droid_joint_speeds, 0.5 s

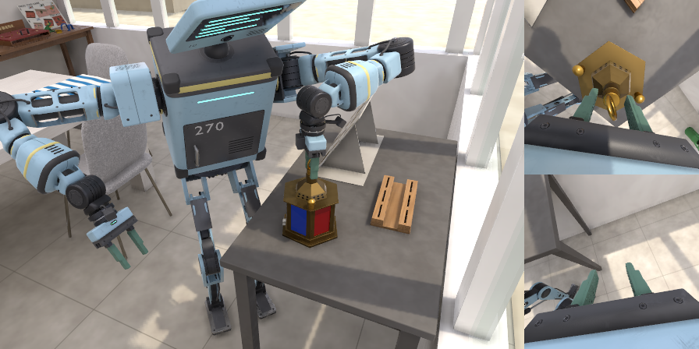R joints 32 98 -41 133 -121 26 18, 381 -346 100, 47 35 -81, 59 -81 0, 50. L joints 135 47 -107 133 -81 79 159, 360 179 219, 0 0 -100, 97 -24 0, 48. Torso joints 427. Base. Camera 1166 -259 806, -79 28 -55, 36 93 -4

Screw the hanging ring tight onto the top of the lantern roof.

[0.00, -0.01, 0.00, 0.00, 0.00, 0.00, 0.00, 0.55, 0.03, -0.01, -0.04, 0.00, 0.00, -0.03, 0.14, 0.85, 0.002, 0.000, 0.000, 0.000]
